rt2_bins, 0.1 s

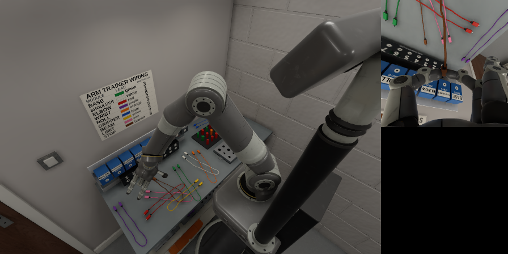R 519 279 237, 35 10 -93, -40 91 -6, 6, tips 0 -17 156, 30 103 174, 0 12 159, -30 106 172. Base. Camera -52 457 1084, 55 -50 -67, -68 -73 -2

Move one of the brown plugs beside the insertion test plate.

0 121 135 144 131 131 131 255 128 128 128 128 128 128 128 128 128 128 128 128 128 128 128
